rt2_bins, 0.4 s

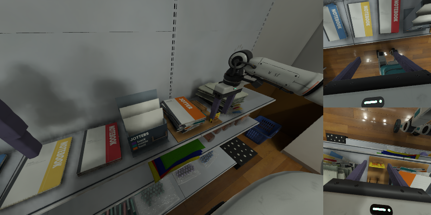R 388 -497 67, 0 0 -100, 2 100 0, 78. L 334 166 263, 0 0 -100, 0 -100 0, 128. Base. Head -28 36. Camera 147 -41 417, 71 -38 -59, -47 -88 0

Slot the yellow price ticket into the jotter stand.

0 128 128 116 127 127 128 107 128 128 128 128 128 128 0 128 128 128 128 128
